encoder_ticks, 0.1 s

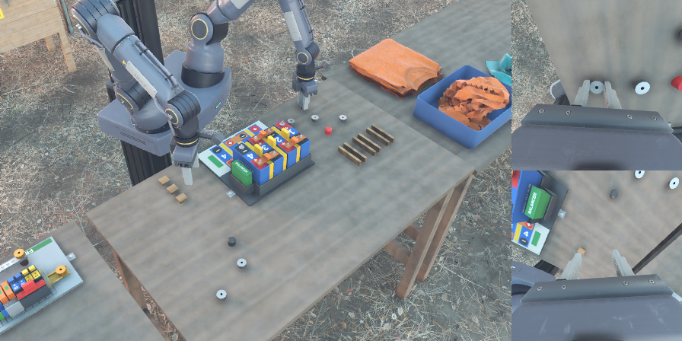R joints 11 7 -8 108 -21 59 -29, 371 -365 216, 1 0 -100, 34 -94 0, 57. L joints -1 40 -20 112 -16 25 55, 414 282 23, 0 0 -100, 81 -58 0, 26. Torso joints 584. Base. Camera 992 -1107 1213, -34 60 -72, 87 49 0
2172,2128,1956,3281,1813,2721,1721,57,2032,2506,1822,3325,1866,2335,2674,26,584,0,0,2048

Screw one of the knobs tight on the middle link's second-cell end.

2172,2128,1956,3282,1813,2721,1721,57,2006,2467,1816,3329,1870,2376,2684,0,584,0,0,2048
